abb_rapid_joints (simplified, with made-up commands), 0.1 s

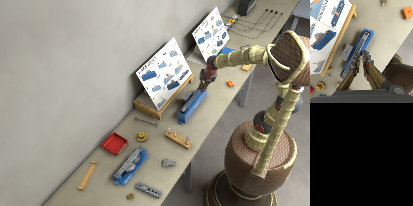R joints 16 -18 30 115 -5 36 -128, 462 -141 178, 26 -13 -96, -88 -45 -17, 7. Torso joints 163. Base. Camera 13 1050 1472, 38 -54 -75, -86 -51 -7
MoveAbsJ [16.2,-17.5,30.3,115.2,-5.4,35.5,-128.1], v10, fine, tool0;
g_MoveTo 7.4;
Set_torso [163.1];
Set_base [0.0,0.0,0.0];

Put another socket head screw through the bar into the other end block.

MoveAbsJ [9.2,-13.6,28.9,112.0,-3.6,41.5,-141.9], v400, fine, tool0;
g_MoveTo 0.1;
Set_base [0.0,0.1,0.0];
